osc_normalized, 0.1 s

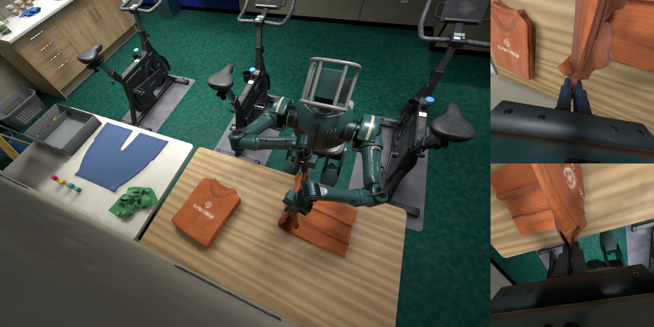R 301 0 1087, 1 11 -99, -10 -99 -11, 5. L 520 -8 1084, 14 -35 -93, 10 94 -33, 6. Base. Camera 869 80 2079, -43 -32 -85, -41 90 -13

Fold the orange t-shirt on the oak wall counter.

[0.005, 0.069, -0.033, 0.013, 0.000, 0.007, 1.00, 0.006, 0.071, -0.035, -0.021, 0.011, -0.001, 0.90, 0.000, 0.000, 0.000]
